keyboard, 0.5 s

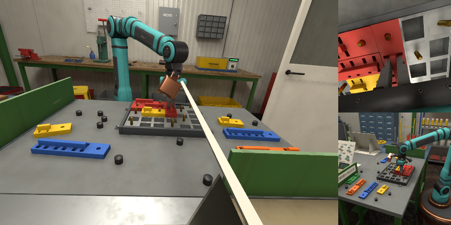R 27 250 671, 0 100 0, 100 0 4, 11. Camera 303, 3 39 92, 100 -7 0

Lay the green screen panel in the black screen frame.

> r4 z18
